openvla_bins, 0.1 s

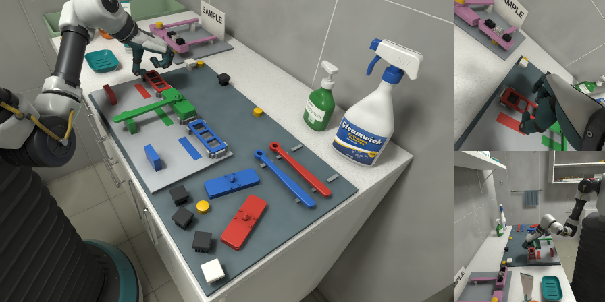R -201 -219 791, -4 70 71, 82 -38 42, 29, tips 16 16 107, 16 77 107, 6 44 74, -10 41 65, -21 39 59. Base. Camera 485, 4 -70 -71

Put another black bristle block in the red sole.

128 128 128 128 128 128 78 128 128 128 128 128 128 128 128 128 128 128 128 128 128 128 128 128 128
